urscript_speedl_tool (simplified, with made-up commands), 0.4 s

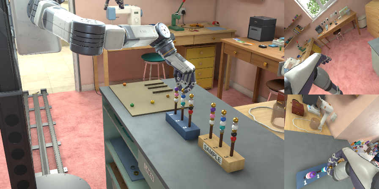R 157 416 1108, 0 100 1, 90 0 -43, 6, tips 16 35 124, 24 53 124, 6 59 126, -10 40 59, -21 40 53. L -164 206 1893, 0 100 0, -79 0 -61, 96, tips 15 12 123, 21 -106 124, 4 -106 125, -13 -107 122, -28 -104 102. Base. Camera 591, 0 37 93, 100 0 0

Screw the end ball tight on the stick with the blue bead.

right: speedl(in_tool([-0.001, -0.001, 0.000, -0.01, 0.01, 1.85]), a=5)
right: rq_move(255)
right: set_thumb([0.000, 0.000, 0.000])
right: set_index([0.000, 0.000, 0.000])
right: set_middle([-0.001, -0.003, -0.002])
right: set_ring([-0.002, 0.002, -0.004])
right: set_little([0.000, 0.000, 0.000])
left: speedl(in_tool([0.000, 0.000, 0.000, 0.00, 0.00, 0.00]), a=5)
left: rq_move(0)
left: set_thumb([0.000, 0.000, 0.000])
left: set_index([0.000, 0.000, 0.000])
left: set_middle([0.000, 0.000, 0.000])
left: set_ring([0.000, 0.000, 0.000])
left: set_little([0.000, 0.000, 0.000])
set_base([0.000, 0.000, 0.000])
